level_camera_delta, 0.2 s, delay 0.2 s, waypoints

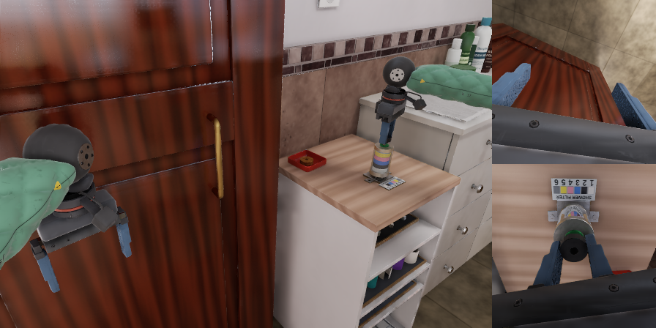R 441 452 1018, -1 100 -1, -66 -1 -75, 31. L -266 425 440, 0 100 0, -76 0 -65, 110. Base. Camera 596, -1 47 88, 100 1 0

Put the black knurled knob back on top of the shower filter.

R500505500500500500497 L500500500500500500500 B500500500
